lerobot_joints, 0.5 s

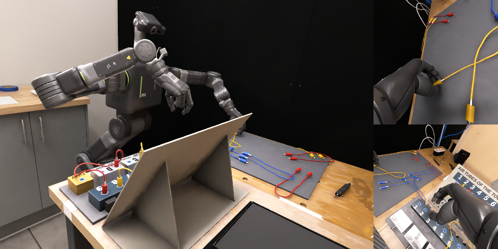R joints 91 75 -58 117 93 -77 39, 430 -274 1089, -5 26 -96, 98 17 0, 28, tips 15 25 124, 23 69 125, 6 69 125, -10 40 66, -22 39 59. L joints 91 49 -96 110 48 -74 81, 528 210 881, 0 0 -100, -98 -21 0, 9, tips 15 -33 124, 24 -57 125, 6 -57 125, -10 -40 60, -21 -39 54. Torso joints 257. Base. Camera 812 -955 1292, -43 85 -32, 88 47 8
{"right_j1.pos": 90.9, "right_j2.pos": 74.8, "right_j3.pos": -58.3, "right_j4.pos": 117.3, "right_j5.pos": 92.9, "right_j6.pos": -77.2, "right_j7.pos": 39.2, "right_grip.pos": 29, "right_thumb_x.pos": 15.1, "right_thumb_y.pos": 25.4, "right_thumb_z.pos": 124.0, "right_index_x.pos": 23.3, "right_index_y.pos": 68.5, "right_index_z.pos": 125.4, "right_middle_x.pos": 6.1, "right_middle_y.pos": 68.8, "right_middle_z.pos": 125.0, "right_ring_x.pos": -9.8, "right_ring_y.pos": 40.1, "right_ring_z.pos": 66.2, "right_little_x.pos": -21.6, "right_little_y.pos": 38.9, "right_little_z.pos": 59.4, "left_j1.pos": 90.5, "left_j2.pos": 48.7, "left_j3.pos": -96.2, "left_j4.pos": 109.5, "left_j5.pos": 48.0, "left_j6.pos": -74.2, "left_j7.pos": 81.3, "left_grip.pos": 9, "left_thumb_x.pos": 15.1, "left_thumb_y.pos": -33.4, "left_thumb_z.pos": 124.5, "left_index_x.pos": 23.9, "left_index_y.pos": -57.2, "left_index_z.pos": 125.5, "left_middle_x.pos": 6.3, "left_middle_y.pos": -57.4, "left_middle_z.pos": 125.1, "left_ring_x.pos": -9.7, "left_ring_y.pos": -40.3, "left_ring_z.pos": 60.4, "left_little_x.pos": -21.0, "left_little_y.pos": -39.2, "left_little_z.pos": 54.4, "t1.pos": 257.0, "forward.pos": 0.0, "left.pos": 0.0, "turn_left.pos": 0.0}

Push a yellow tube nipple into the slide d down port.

{"right_j1.pos": 90.6, "right_j2.pos": 74.9, "right_j3.pos": -58.5, "right_j4.pos": 117.4, "right_j5.pos": 92.7, "right_j6.pos": -76.9, "right_j7.pos": 39.1, "right_grip.pos": 36, "right_thumb_x.pos": 15.1, "right_thumb_y.pos": 22.4, "right_thumb_z.pos": 124.0, "right_index_x.pos": 23.3, "right_index_y.pos": 71.5, "right_index_z.pos": 125.4, "right_middle_x.pos": 6.0, "right_middle_y.pos": 71.8, "right_middle_z.pos": 125.0, "right_ring_x.pos": -9.8, "right_ring_y.pos": 40.1, "right_ring_z.pos": 66.6, "right_little_x.pos": -21.4, "right_little_y.pos": 38.9, "right_little_z.pos": 59.3, "left_j1.pos": 97.5, "left_j2.pos": 47.1, "left_j3.pos": -93.4, "left_j4.pos": 109.0, "left_j5.pos": 54.8, "left_j6.pos": -78.6, "left_j7.pos": 73.6, "left_grip.pos": 0, "left_thumb_x.pos": 16.1, "left_thumb_y.pos": -46.0, "left_thumb_z.pos": 120.9, "left_index_x.pos": 22.5, "left_index_y.pos": -51.2, "left_index_z.pos": 123.1, "left_middle_x.pos": 5.9, "left_middle_y.pos": -50.8, "left_middle_z.pos": 122.3, "left_ring_x.pos": -9.7, "left_ring_y.pos": -42.0, "left_ring_z.pos": 56.0, "left_little_x.pos": -21.0, "left_little_y.pos": -40.2, "left_little_z.pos": 52.4, "t1.pos": 258.6, "forward.pos": 0.0, "left.pos": 0.0, "turn_left.pos": 0.0}
